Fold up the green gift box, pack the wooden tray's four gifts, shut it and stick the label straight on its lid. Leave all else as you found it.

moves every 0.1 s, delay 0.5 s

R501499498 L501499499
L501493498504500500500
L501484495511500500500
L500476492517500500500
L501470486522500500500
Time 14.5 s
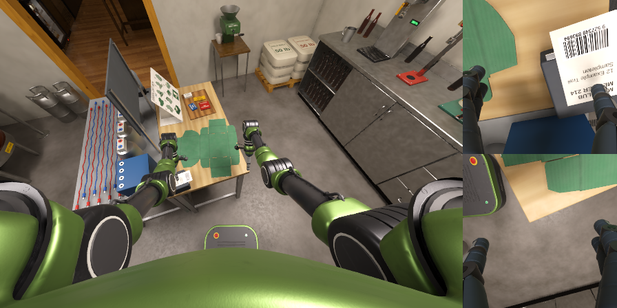C560 R525715369500600500499500600126t500425646i512574647m488574647e541630307 L414727357500600500501500400126t500575645i512426647m488426647e432637297

L501467481526500500500
L501467474529500500500
L501469469530500500500
L500476473524500501500
L501485483
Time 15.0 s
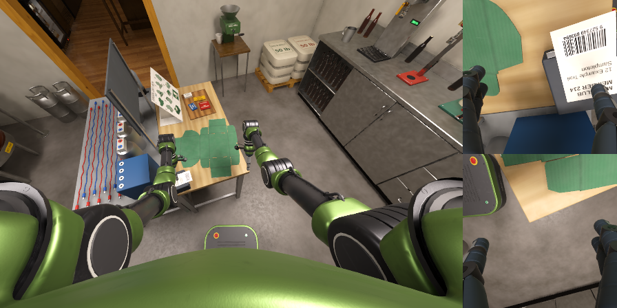C560 R525715369500600500499500600126t500425646i512574647m488574647e542630306 L414723356500599512501512401126t500575645i512426647m488426647e434642288

hold
L501498498502500500500
hold
L500499499
hold
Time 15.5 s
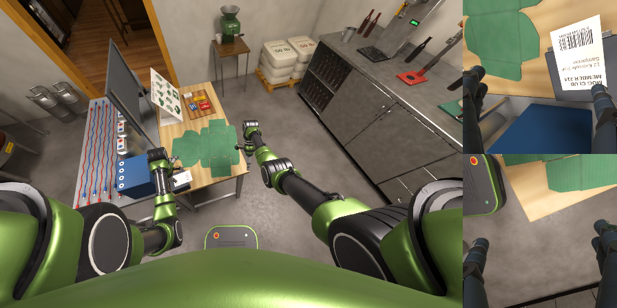C560 R525715370500600500499500600126t500425646i512574647m488574647e541630308 L414710348500588548501548412126t500575645i512426647m488426647e441652254

B500498502
B500494505
R501499499 B501490508
B502487510
B502484513
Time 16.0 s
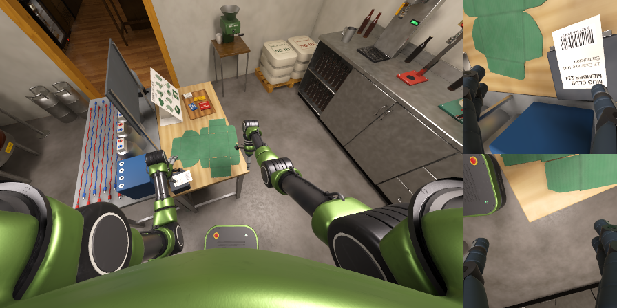C560 R525715369500600500499500600126t500425646i512574647m488574647e541630307 L414710347500587550501550413126t500575645i512426647m488426647e442653252

B502480516
B503476519
B503473522
B503470525
B504467527
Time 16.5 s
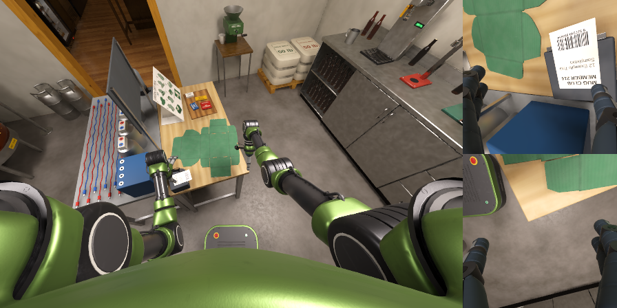C560 R525715370500600500499500600126t500425646i512574647m488574647e542630308 L414710347500587550501550413126t500575645i512426647m488426647e442653253

B505464530
B505460533
B505457535
B506454537
B506452539
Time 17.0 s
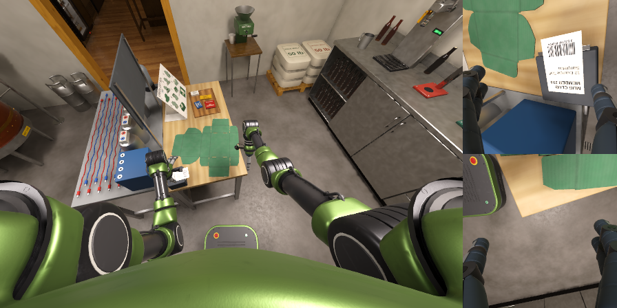C560 R525715370500600500499500600126t500425646i512574647m488574647e542630308 L414710347500587550501550413126t500575645i512426647m488426647e442653253

B507449542
B507446544
B508444546
B508442548
B508439550
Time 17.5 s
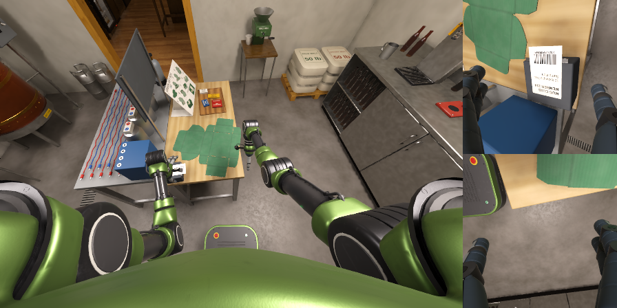C560 R525715370500600500499500600126t500425646i512574647m488574647e540630307 L414710347500587550501550413126t500575645i512426647m488426647e440653253

B508437552
B509436553
B510434554
B510432556
B510430557
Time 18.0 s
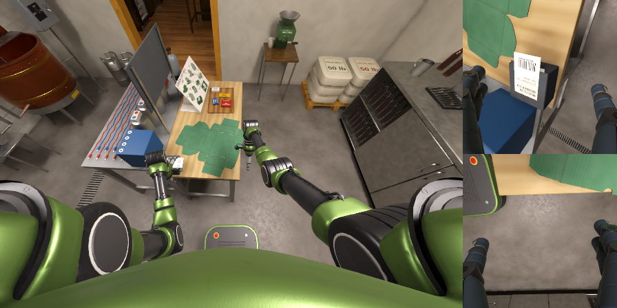C560 R525715370500600500499500600126t500425646i512574647m488574647e542630308 L414710347500587550501550413126t500575645i512426647m488426647e442653253

B510429558
B511428559
B511427560
B511426560
B511426561
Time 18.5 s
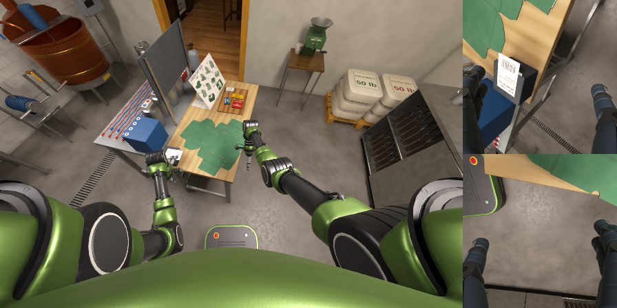C560 R525715370500600500499500600126t500425646i512574647m488574647e540630307 L414710347500587550501550413126t500575645i512426647m488426647e439653254

B511426562
B511425562
B512425562
B512425562
B511425561
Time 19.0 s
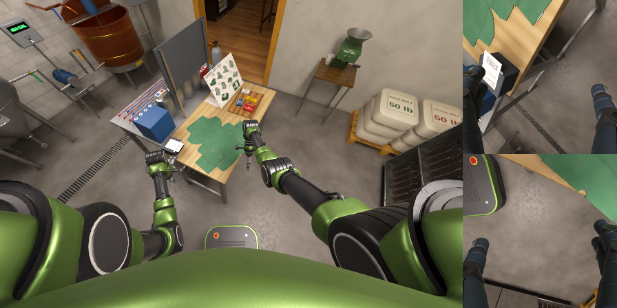C560 R525715370500600500499500600126t500425646i512574647m488574647e539630307 L414710347500587550501550413126t500575645i512426647m488426647e438653254

B511425561
B511426561
B511427560
B511428559
B511429559
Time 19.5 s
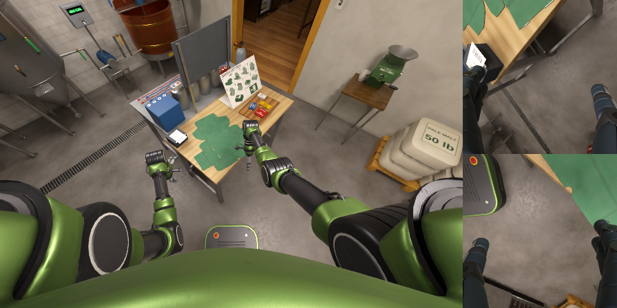C560 R525715370500600500499500600126t500425646i512574647m488574647e539630307 L414710347500587550501550413126t500575645i512426647m488426647e438653254

B510430558
B509431556
B509432555
B510434554
B509436553
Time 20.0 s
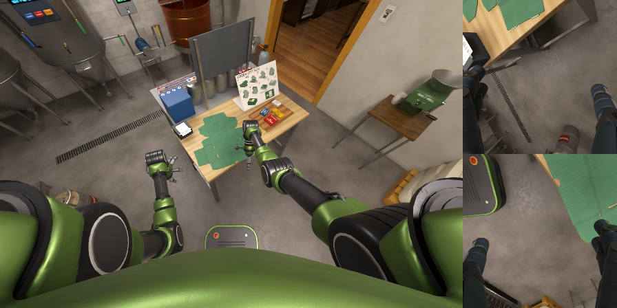C560 R525715370500600500499500600126t500425646i512574647m488574647e541630308 L414710347500587550501550413126t500575645i512426647m488426647e441653253

B509439551
B508441549
B508443547
B507445545
B507447543
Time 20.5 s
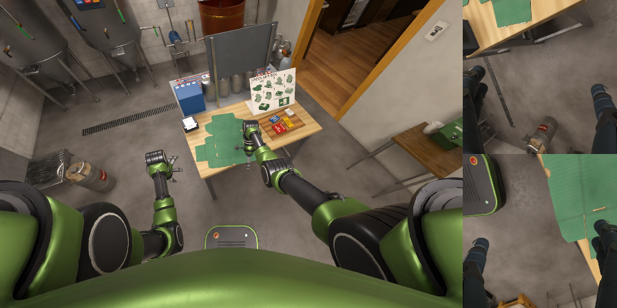C560 R524715370500600500499500600126t500425646i512574647m488574647e541630308 L413710347500587550501550413126t500575645i512426647m488426647e441653253

B507450541
B506453539
B506456536
B505458534
B505462531
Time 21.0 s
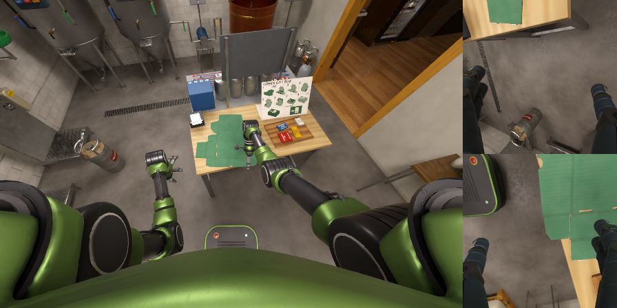C560 R525715370500600500499500600126t500425646i512574647m488574647e540630307 L414710347500587550501550413126t500575645i512426647m488426647e439653253

B504465529
B504468526
B503471523
B503475520
B502478518
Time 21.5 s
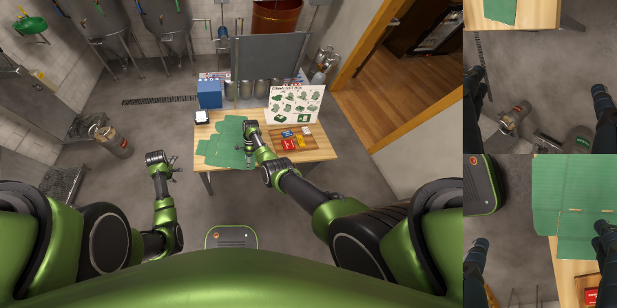C560 R525715370500600500499500600126t500425646i512574647m488574647e540630307 L413710347500587550501550413126t500575645i512426647m488426647e440653253

B502482515
B501485512
B501489509
B501492507
hold
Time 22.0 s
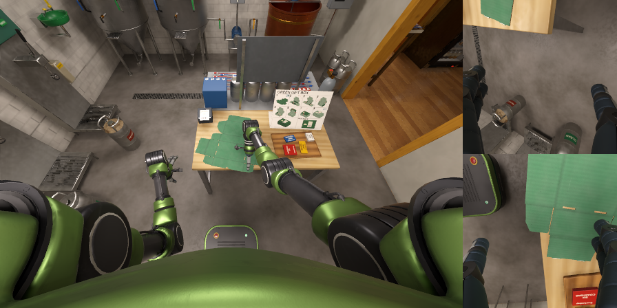C560 R524715370500600500499500600126t500425646i512574647m488574647e540630307 L413710347500587550501550413126t500575645i512426647m488426647e440653253

hold
hold
hold
hold
hold
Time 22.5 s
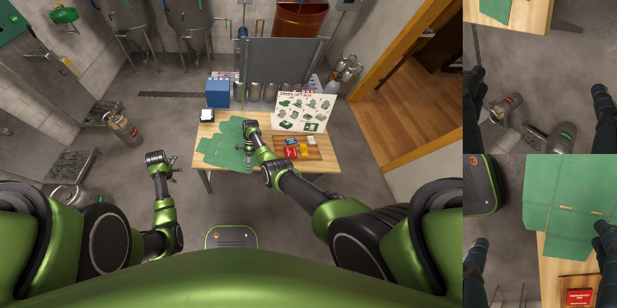C560 R524715370500600500499500600126t500425646i512574647m488574647e541630308 L413710347500587550501550413126t500575645i512426647m488426647e441653253

hold
B498503496
B494511488
B491517481
B492515484
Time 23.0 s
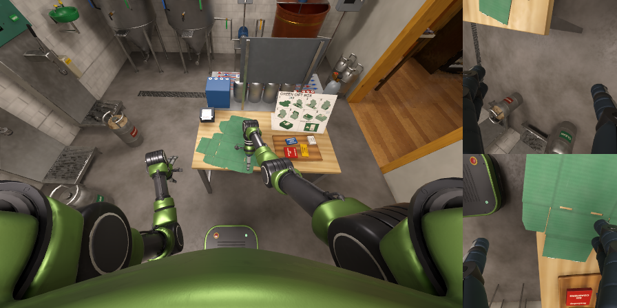C560 R525715370500600500499500600126t500425646i512574647m488574647e542630308 L414710347500587550501550413126t500575645i512426647m488426647e442653253

hold
hold
hold
hold
hold
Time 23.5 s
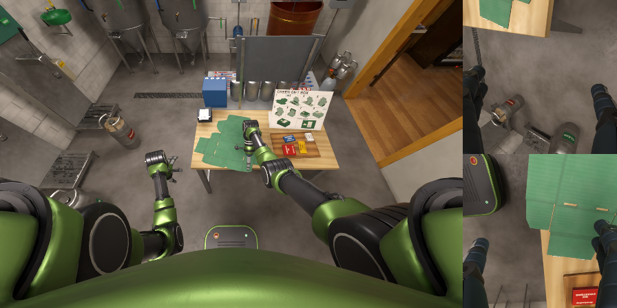C560 R524715369500600500499500600126t500425646i512574647m488574647e541630307 L413710347500587550500550413126t500575645i512426647m488426647e441652252

hold
hold
hold
hold
hold
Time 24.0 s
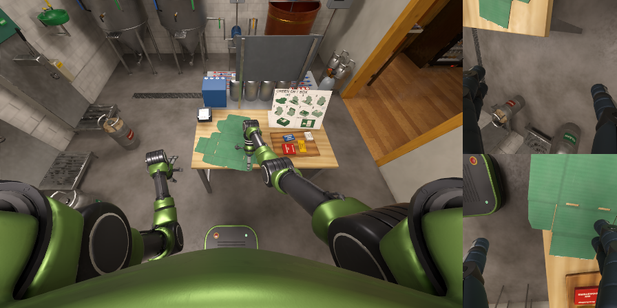C560 R525716370500600500499500600126t500425646i512574647m488574647e541629307 L413710347500587549500549413126t500575645i512426647m488426647e441652252

hold
hold
hold
R508494514507509500500t500507500i500493500m500493500 L501497525506494499500t500492500i500508500m500508500
R516490531514518500500t500512500i500488500m500488500 L502494552511488497500t500488500i500512500m500512500
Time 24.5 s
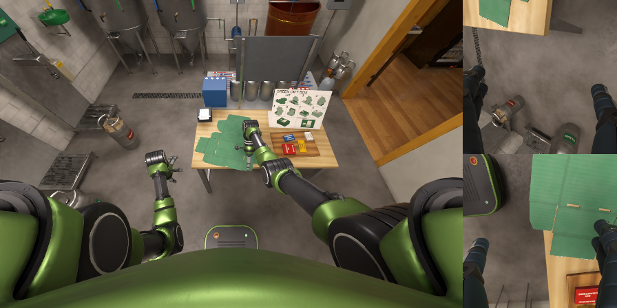C560 R525715370500600500499500600126t500425646i512574647m488574647e542630308 L414710347500587550501550413126t500575645i512426647m488426647e442653253

R524485544519525500500t500511500i500489500m500489500 L504490574515483495500t500489500i500511500m500511500
R527482547519528500500t500511499i500490499m500490499 L507487580516481493500t500489500i500511500m500511500
R530479545519529501500t500508500i500494500m500494500 L510484581516479491500t500489500i500511500m500511500
R532475542519530502500t500506501i500495501m500495501 L512480580516478489500t500489500i500511500m500511500
R533472539519530503500t500502500i500497500m500497500 L515476579515476487500t500489500i500511500m500511500
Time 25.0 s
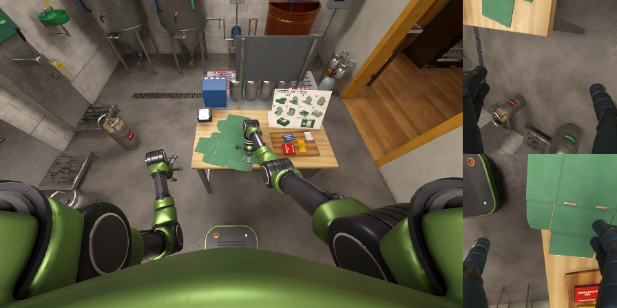C560 R526714372500600503504497600123t500429646i512569647m488569647e542630308 L414710351499585552503552415123t500571646i512431647m488431647e442652253

R535470537518530504500t500505500i500496500m500496500 L517473577515475485500t500489500i500511500m500511500
R536468534517530505500t500515500i500489500m500489500 L521470575514475483500t500489500i500511500m500511500
R537467531517530506500t500501500i500500499m500500499 L523468573513474481500t500489500i500511500m500511500
R538464529517530507500t500509500i500492500m500492500 L526466569511474479500t500489500i500512500m500512500
R539463526517530508500t500494499i500503499m500503499 L528465565509474477500t500498500i500502500m500502500
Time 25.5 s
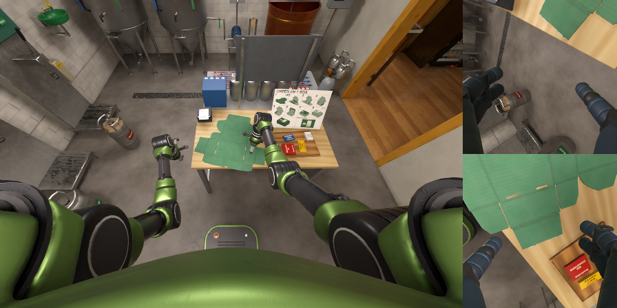C560 R537707391506596528542472586096t500443646i512557647m488557647e548632305 L417704384490573568532567433088t500553646i512448647m488448647e437649271

R540461522516530509500t500495499 L530465559508474476500t500489498i500508499m500508499
R540459518516530510500 L532464555506475475500t500498499i500501499m500501499
R540457515515530511500 L533464550505475475500t500490498i500508499m500508499
R538459512515528512500i500501500m500501500 L533465544504477475500t500500501i500502500m500502500
R527470508511520509500 L524474529502484482500t500494499i500505499m500505499
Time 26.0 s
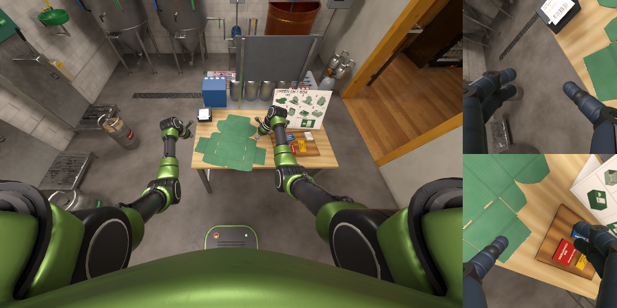C560 R554692407516587547578459547079t500453646i512549647m488549647e556635302 L426691417480564574571562467055t500537646i512465647m488465647e437638296

L514485514t500502501i500500501m500500501
R505493500
hold
L500498499501500499500i500499500m500499500
hold
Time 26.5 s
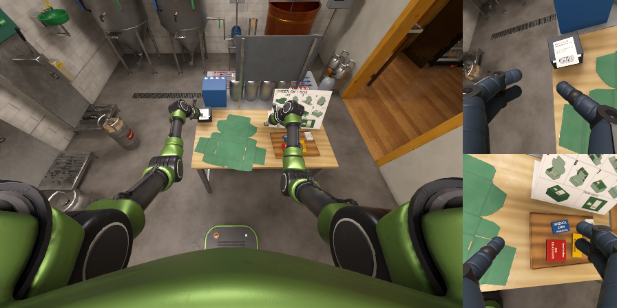C560 R569677414524580555594466507089t500446645i512552646m488552646e560637299 L438678437477566571593537496043t500530645i512470646m488470646e439628309

L500499499
hold
hold
hold
R499499498 L499498497
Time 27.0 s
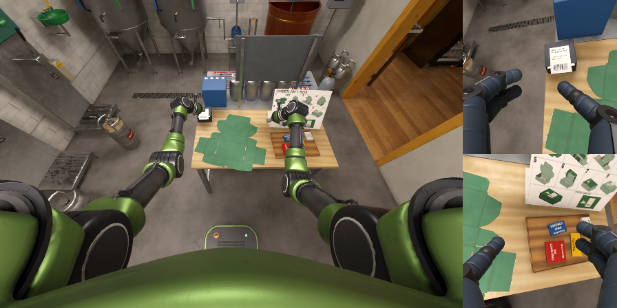C560 R571674414526578557595469500089t500446645i512553646m488553646e561638297 L440676439477567571595531501044t500531645i512470647m488470647e440625313

hold
L499498497
hold
hold
hold
L500500498
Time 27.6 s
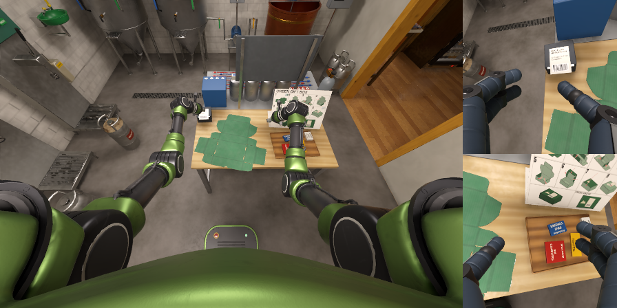C560 R571674414526578557595469501089t500446645i512553646m488553646e561638297 L440676439478567571595531501045t500531646i512469647m488469647e440625312

R500503498e500503503 L500503498e500501503
R500508498e500508503 L500508498e500507503
R500515498e500515503 L500515498e500514503
R500521499e500520503 L500521499e500519503
R500527499e500524503 L500526499e500522504
R500532499e500526502 L500531499e500523504
R500531499e500526502 L500531499e500523504
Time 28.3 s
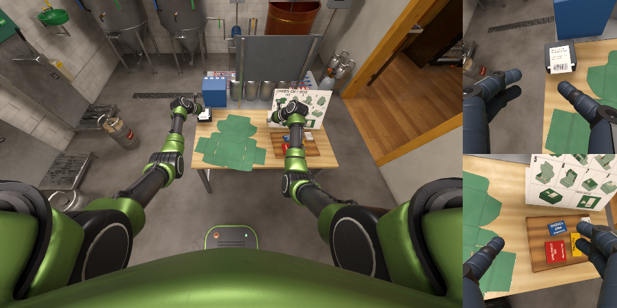C560 R571674414526578557595469501089t500446645i512553646m488553646e561638297 L440676439478567571595531501045t500531646i512469647m488469647e440626312

R500529499e500526502 L500529498e500524503
R499526499e500526502 L500527498e500524503
R499526498e500526502 L500526498e500524503
R499525498e500525503 L500525498e500524503
R500525499e500525503 L500524499e500524503
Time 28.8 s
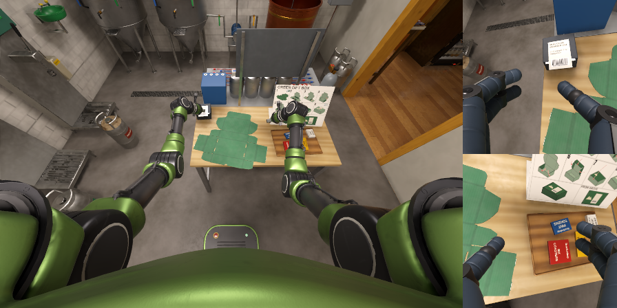C560 R571676414526578557595469501089t500446645i512553646m488553646e561638297 L440677439478567571595531501045t500531646i512469647m488469647e440625312

R500525499e500525503 L500525499e500524503
R500527499e500526503 L500527499e500524503
R500526499e500526502 L500526498e500525503
R500527499e500526502 L500527498e500525503
R500525499e500526503 L500525498e500525503
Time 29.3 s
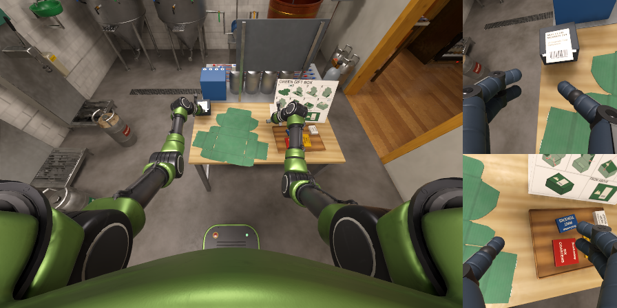C560 R571676414526578557595469501089t500446645i512553646m488553646e561637297 L440678439478567571595531501045t500531646i512469647m488469647e440624313

R500526499e500526503 L500526498e500525503
R500526499e500526502 L500526499e500524503
R500526499e500526502 L500526499e500524503
R500527499e500526502 L500527499e500524503
R500526498e500526502 L500525499e500525503
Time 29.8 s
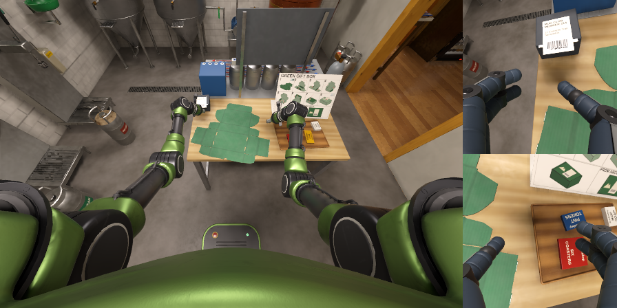C560 R571676414526578557595469501089t500446645i512553646m488553646e561638297 L440678439478567571595531501045t500531646i512469647m488469647e440625313

R500527498e500526502 L500526498e500525503
R500526498e500526502 L499526498e500524503
R500525499e500525503 L499525498e500524503
R500524499e500525503 L500524499e500524503
R500521499e500525503 L500521499e500525502
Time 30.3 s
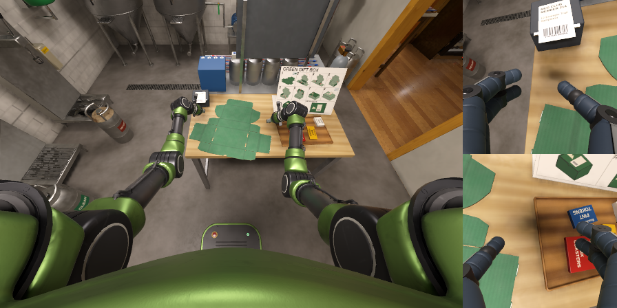C560 R571676414526578557595469501089t500446645i512553646m488553646e561638297 L440678439478567571595531501045t500531646i512469647m488469647e440625313

R500517499e500522503 L500517499e500522502
R500511499e500515503 L500511498e500515502
hold
hold
hold
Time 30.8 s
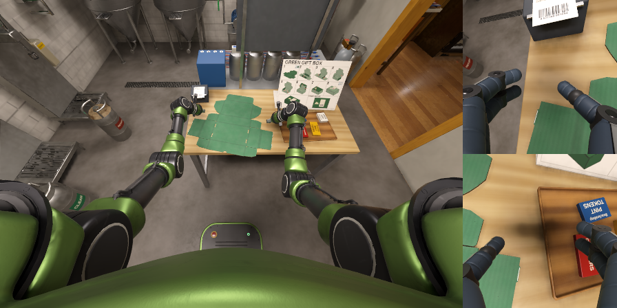C560 R571675414526578557595469501089t500446645i512553646m488553646e561638297 L440677439478567571595531501045t500531646i512469647m488469647e440625313

R498512499499500500500 L499512500499500500500
R497523499 L498523500
R496526498498501500500 L498526499
R497522497 L498522497499500500500
R498516496 L499515497
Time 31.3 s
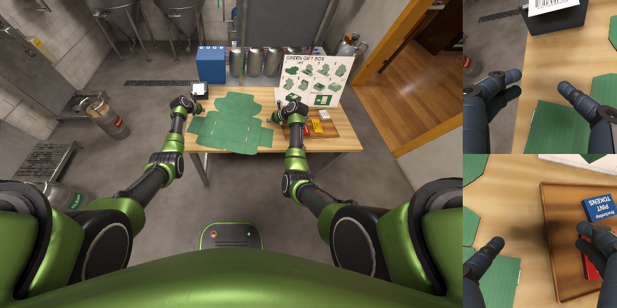C560 R571674414526578557595469501089t500446645i512553646m488553646e561638298 L440676439478567571595531501045t500531646i512469647m488469647e440626312

R499512496 L499511497
R500507497
L500503498
hold
hold
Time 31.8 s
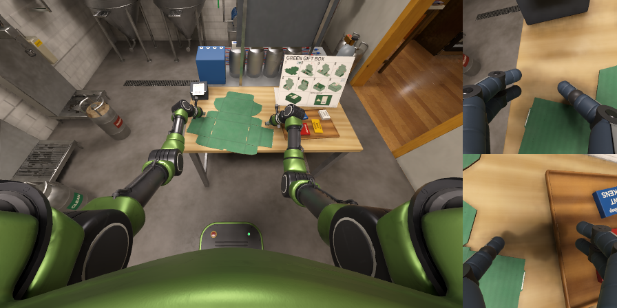C560 R570682414526579555595469500089t500446645i512553646m488553646e561638297 L439684439478568570595531500045t500531646i512469647m488469647e440624314

hold
Lt500501500
R500500497 L500499497
R499498494499500500500 L499497494499499500500
R498497489498501500500 L497496485497499500500
R497496483496501499500 L495495472494498501500
R496496479495501499500 L493496460492497500500
R496498476495501499500 L492497451490496500500
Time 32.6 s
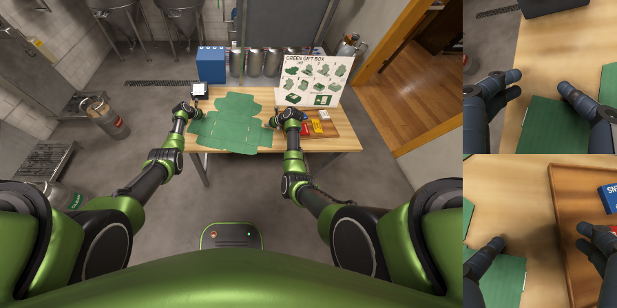C560 R570684413526579555595469500089t500446645i512553646m488553646e561638297 L439686439478568570595531500044t500531645i512469647m488469647e440623315

R497499476495502500500 L491498445489496500500
R497499476495502500500 L492498442488496500500
R496499476 L492499441488496501500
R496499477497501500500 L493499443488496500500
R496500478 L494499447489496500500
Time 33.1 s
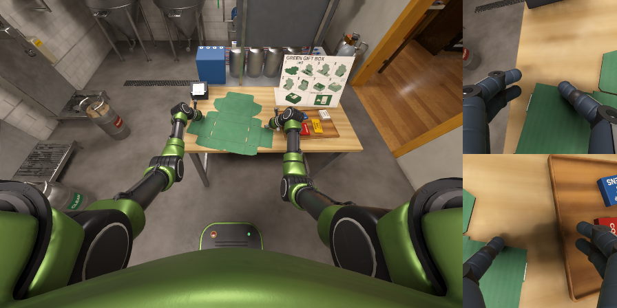C560 R569683408527582551595469501089t500446645i512553646m488553646e560641293 L438685429476572565595531500045t500532645i512469647m488469647e440632305

R496499481 L495499453492497500500
R497500484 L496499462
R498500489 L497500473
R499500493 L498500483
hold
